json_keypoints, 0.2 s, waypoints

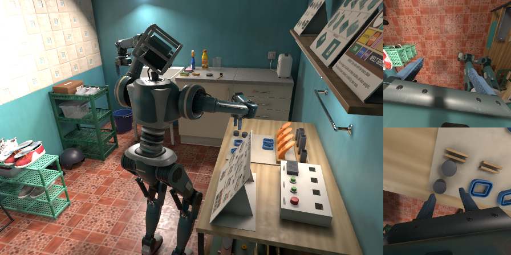R 524 -289 87, 0 -2 -100, -71 -70 1, 57. L 314 475 412, 0 0 -100, 0 -100 0, 110. Base. Camera -1070 -838 870, 79 45 -43, 49 -87 -3
{"right": {"points": [524.3, -286.5, 207.2, 551.4, -261.5, 86.7, 496.9, -315.7, 87.8]}, "left": {"points": [313.9, 474.3, 532.1, 313.8, 409.6, 411.9, 314.0, 539.6, 412.3]}, "base": [0.0, 0.0, 0.000]}

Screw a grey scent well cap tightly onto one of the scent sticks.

{"right": {"points": [538.7, -272.8, 190.4, 566.5, -247.7, 70.1, 512.2, -302.1, 70.7]}, "left": {"points": [313.8, 474.2, 532.3, 313.7, 409.4, 412.1, 313.9, 539.4, 412.4]}, "base": [-0.2, -0.1, 0.000]}
